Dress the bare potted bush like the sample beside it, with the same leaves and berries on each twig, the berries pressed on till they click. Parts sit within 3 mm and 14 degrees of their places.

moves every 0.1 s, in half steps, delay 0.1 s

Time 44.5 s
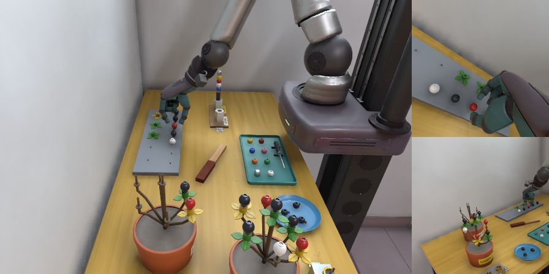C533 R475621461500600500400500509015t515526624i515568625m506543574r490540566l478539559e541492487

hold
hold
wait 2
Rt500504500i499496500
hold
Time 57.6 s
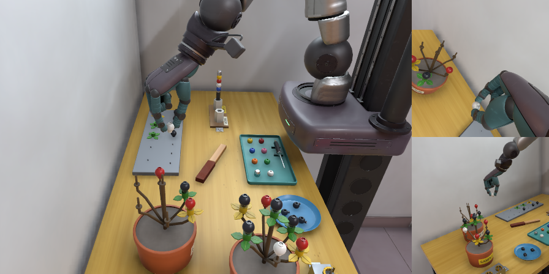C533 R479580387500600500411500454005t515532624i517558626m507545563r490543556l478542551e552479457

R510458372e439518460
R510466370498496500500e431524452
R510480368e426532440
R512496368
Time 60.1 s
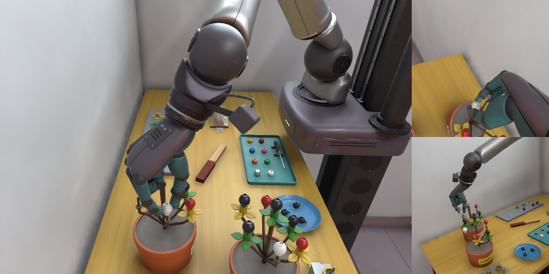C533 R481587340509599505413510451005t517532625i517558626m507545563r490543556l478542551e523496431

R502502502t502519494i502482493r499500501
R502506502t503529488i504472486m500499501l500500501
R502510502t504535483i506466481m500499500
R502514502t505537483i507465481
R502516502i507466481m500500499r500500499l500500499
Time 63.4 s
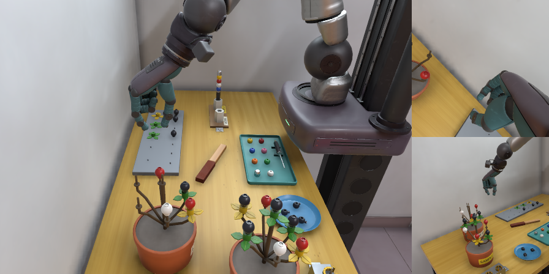C533 R470583395504600502403505478012t515527624i515567626m506543573r490540566l478539559e547481455

R480544623500520504500
R480548621500520504500
R481550619500520504500
R481554617500520504500
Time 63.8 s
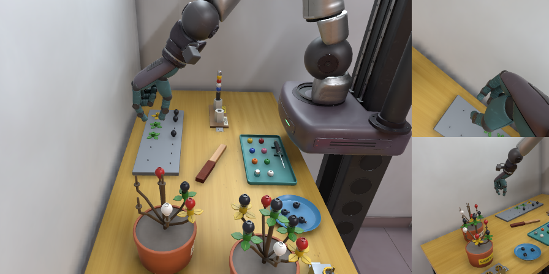C533 R466591416503600500401503489013t515528624i515566626m506544574r490540566l478539559e549480457

R481558615500518502500
R481562611500516502500e458516501
R483564600500514502500e452522517
R487564588500512502500e447530550
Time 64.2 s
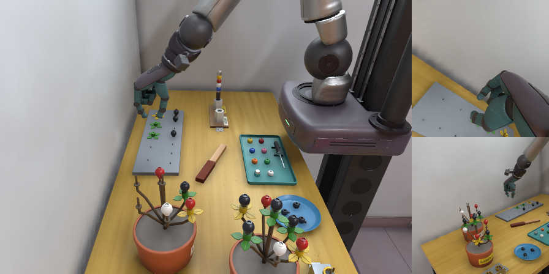C533 R462601436501600500400501500013t515528624i515566626m506544574r490540566l478539559e544482458

R490562568500510502500
R493560546
R495544524
R500524510
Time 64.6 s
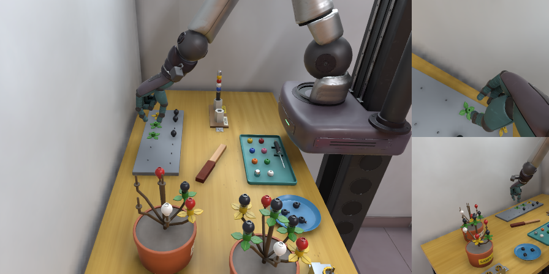C533 R460612449501600500400501507013t515528624i515566626m506544574r490540566l478539559e535488468

R500508502
hold
R502500500
hold
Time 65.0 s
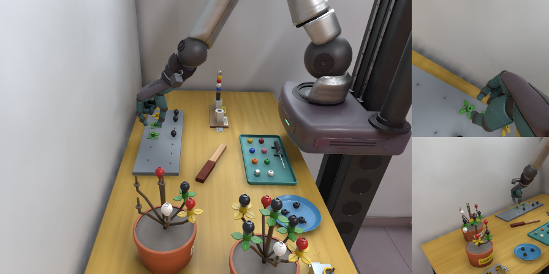C533 R460616450500600500400500507013t515528624i515566626m506544574r490540566l478539559e532491472

R502504500
R502524500
R502540500
R500544502
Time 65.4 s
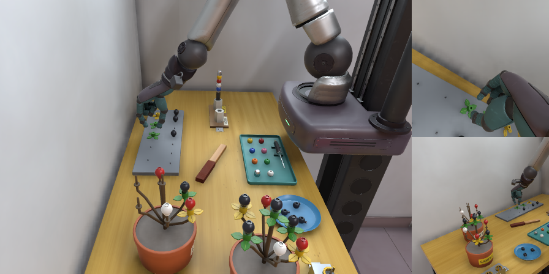C533 R460618450500600500400500507013t515528624i515566626m506544574r490540566l478539559e531492473

R500536502500502502500
R502520500
hold
hold
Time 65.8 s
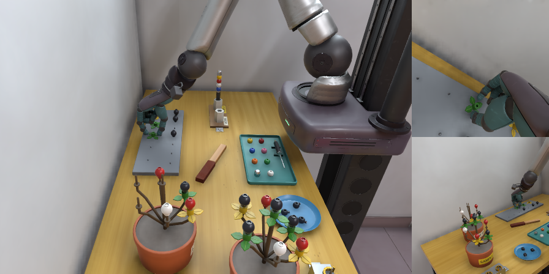C533 R460624450500600500400500508013t515528624i515566626m506544574r490540566l478539559e526498479

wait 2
Rt500502500i500497500
Rt500505500i500495500
Rt500505500i500495500
Rt500505500i500494500
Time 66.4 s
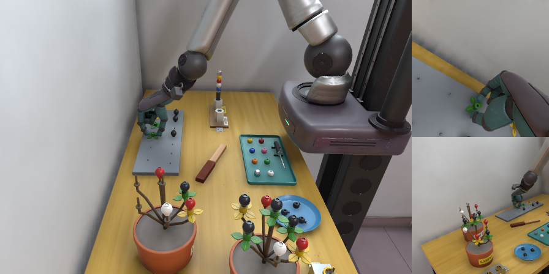C533 R460624450500600500400500508009t515530624i515564626m506544574r490540566l478539559e526498480

Rt500504500i500494500
Rt500504500i501494500
Rt500501499i500497499
Rt500506498i501494497m500500499r500500499l500500499
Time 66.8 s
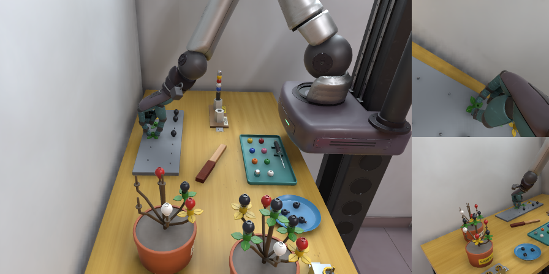C533 R460624450499600500400499508002t515534625i516558626m506544574r490540566l478539559e526498480

Rt501507497i501493497m500500497r500500497l501500497
R502492500t501507498i501495498
R502482500m500500497r500500497l501501497
R502464496m500500497r500500497e525466461
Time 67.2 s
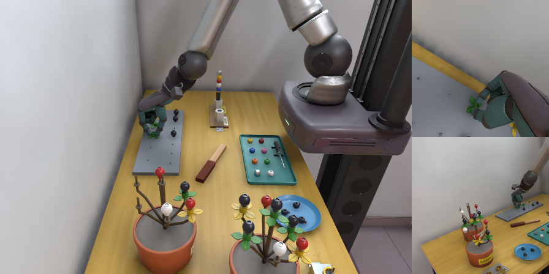C533 R460624450500600500400500508001t515534624i516557625m506544572r490540563l479539557e526498479

R502444488m500500497l500500498e540452439
R505426464m500500497r500501498l500500498e553442413
R508416438e561440402
R511414412m500500497r500501498l500501499e561448404
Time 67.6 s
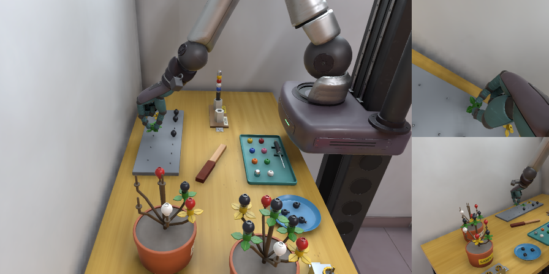C533 R460616448500600500400500508001t515535624i516557625m507544569r490540560l479540554e532491471

R511418394e554462426
R513426386
R515432382m500500499r500501499l500500499
R515438380t502507498i501494498
